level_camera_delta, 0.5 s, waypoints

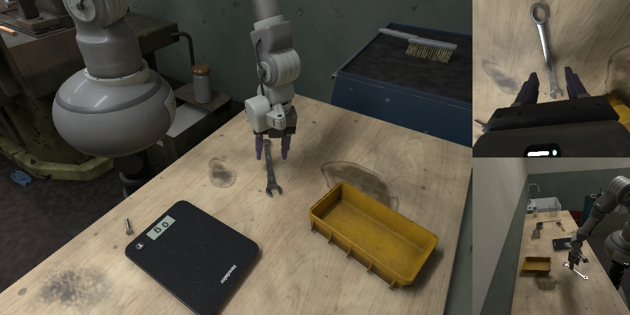R 81 476 573, 0 100 0, 100 0 1, 52. Camera 528, -1 65 76, 100 1 0

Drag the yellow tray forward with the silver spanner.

R498539499
